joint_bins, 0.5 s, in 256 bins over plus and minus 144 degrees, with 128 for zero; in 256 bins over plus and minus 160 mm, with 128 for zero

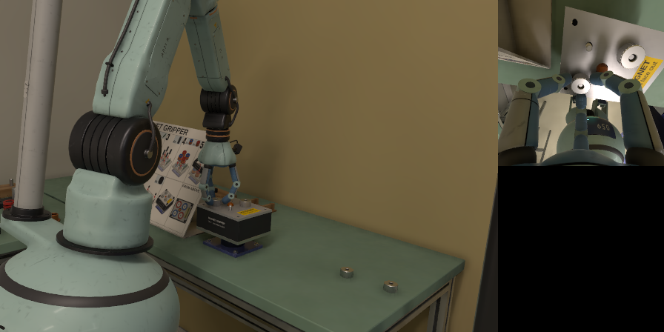R joints -20 13 127 -5 32 133, 336 130 125, 1 1 -100, -33 -94 -1, 30, tips 0 -23 146, 20 11 146, -20 12 146. Torso joints 268. Base. Camera -478 -728 472, 72 66 -22, 68 -73 5

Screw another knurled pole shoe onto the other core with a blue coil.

128 128 128 127 128 81 61 128 127 129 129 128 128 127 129 128 128 128 128 128
